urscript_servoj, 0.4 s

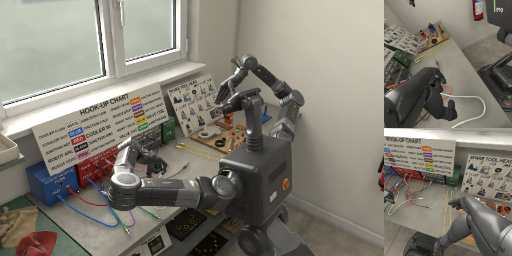R joints 143 72 -88 101 -58 95 -121, 397 -281 331, -27 55 -79, 94 -3 -34, 96, tips 15 -12 123, 21 106 124, 4 106 125, -13 107 122, -28 104 102. L joints 126 57 -114 108 -43 64 136, 412 175 100, -23 -1 -97, -9 100 1, 29, tips 16 -16 108, 16 -76 108, 6 -44 75, -10 -40 66, -21 -39 60. Torso joints 169. Base. Camera -433 986 974, 56 -68 -47, -77 -64 2
servoj([2.4948, 1.2504, -1.5314, 1.7625, -1.0167, 1.6632, -2.1144]) # right
rq_move(0) # right
set_thumb([0.015, -0.012, 0.123]) # right
set_index([0.021, 0.106, 0.124]) # right
set_middle([0.004, 0.106, 0.125]) # right
set_ring([-0.013, 0.107, 0.122]) # right
set_little([-0.028, 0.104, 0.102]) # right
servoj([2.2012, 1.0033, -1.9872, 1.8771, -0.7498, 1.1232, 2.3783]) # left
rq_move(177) # left
set_thumb([0.016, -0.016, 0.108]) # left
set_index([0.016, -0.076, 0.108]) # left
set_middle([0.006, -0.044, 0.075]) # left
set_ring([-0.010, -0.040, 0.066]) # left
set_little([-0.021, -0.039, 0.060]) # left
set_torso([0.169])
set_base([0.000, 0.000, 0.0000])

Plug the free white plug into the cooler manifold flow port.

servoj([2.4953, 1.2517, -1.5309, 1.7631, -1.0154, 1.6636, -2.1143]) # right
servoj([2.1323, 0.9173, -1.9626, 1.8100, -0.7268, 1.1435, 2.2724]) # left
rq_move(225) # left
set_thumb([0.018, -0.028, 0.107]) # left
set_index([0.017, -0.066, 0.108]) # left
set_base([0.000, 0.000, 0.0001])
